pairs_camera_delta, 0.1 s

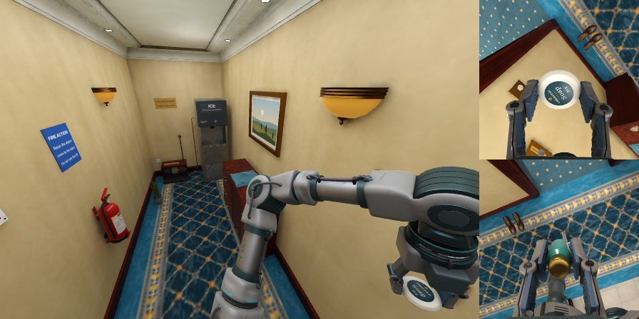R 417 344 8, 35 86 37, -2 41 -91, 28. L 332 241 295, 27 87 41, -86 3 50, 51. Base. Head 75 24. Camera 1889, 0 -91 -41

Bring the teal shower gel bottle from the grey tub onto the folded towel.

R: position x=+1 y=+0 z=-1 rotation rx=+0.2 ry=+0.0 rz=+0.1 grip=-6 | L: position x=+1 y=+0 z=-1 rotation rx=+0.1 ry=+0.0 rz=+0.1 grip=-6 | base forward=+0 left=+15 turn_left=+0.0 | head pan=-0.1 tilt=+0.0
